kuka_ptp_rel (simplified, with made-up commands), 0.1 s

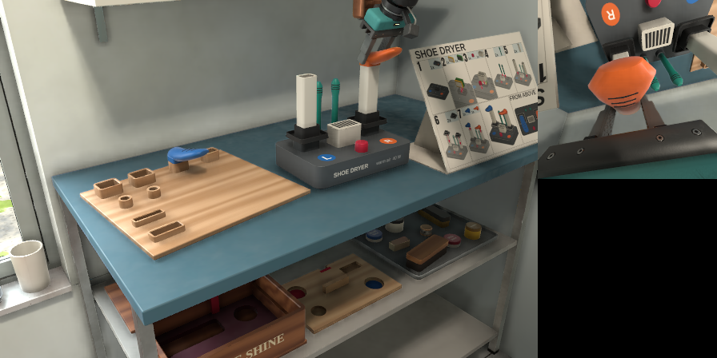R joints 22 -3 97 8 57 -16, 697 -225 250, 50 -8 -86, 15 99 0, 42. Camera -53 698 471, 71 -57 -41, -64 -77 -3

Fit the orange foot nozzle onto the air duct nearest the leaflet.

PTP_REL {A1 -0.07, A2 -0.23, A3 0.20, A4 -0.26, A5 -0.37, A6 0.07}
GRIP(59.1)
